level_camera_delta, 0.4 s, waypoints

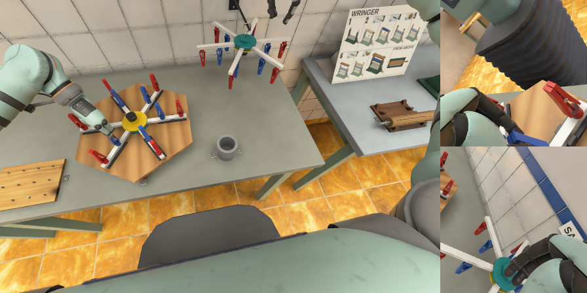R 158 235 512, 0 100 0, -71 0 70, 26, tips 13 20 105, 18 59 105, 3 59 105. L -318 436 274, 0 100 -1, -87 1 48, 1, tips 13 -30 104, 13 -49 105, 6 -38 52. Base. Camera 587, 2 88 48, 100 -2 0

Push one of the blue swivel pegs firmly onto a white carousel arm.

R499500500500499500499t500500500i500500500m500500500 L500501500501472500499t501487496i502512495m500500500 B500500500
